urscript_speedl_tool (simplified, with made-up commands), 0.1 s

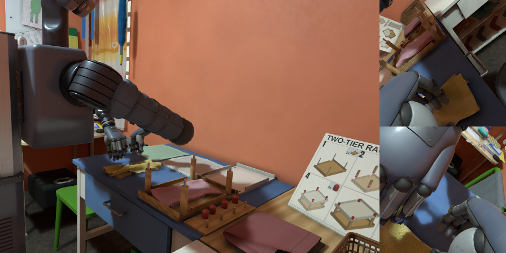R -222 368 1242, 2 100 -3, -71 3 70, 28, tips 15 25 124, 21 68 126, 4 68 125, -12 69 122, -28 71 109. L -314 370 1163, 6 100 -6, -71 8 70, 28, tips 15 -26 124, 21 -68 125, 4 -68 125, -13 -69 122, -27 -71 109. Base. Camera 432, 1 18 98, 100 -7 0

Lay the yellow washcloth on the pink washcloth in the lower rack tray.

right: speedl(in_tool([-0.006, -0.005, 0.011, 0.00, 0.00, 0.00]), a=5)
right: rq_move(181)
right: set_thumb([0.000, 0.000, 0.000])
right: set_index([0.000, 0.000, 0.000])
right: set_middle([0.000, 0.000, 0.000])
right: set_ring([0.000, 0.000, 0.000])
right: set_little([0.000, 0.000, 0.000])
left: speedl(in_tool([0.004, -0.009, 0.022, 0.06, 0.07, -0.09]), a=5)
left: rq_move(182)
left: set_thumb([0.000, 0.000, 0.000])
left: set_index([0.000, 0.000, 0.000])
left: set_middle([0.000, 0.000, 0.000])
left: set_ring([0.000, 0.000, 0.000])
left: set_little([0.000, 0.000, 0.000])
set_base([0.000, 0.000, 0.00])
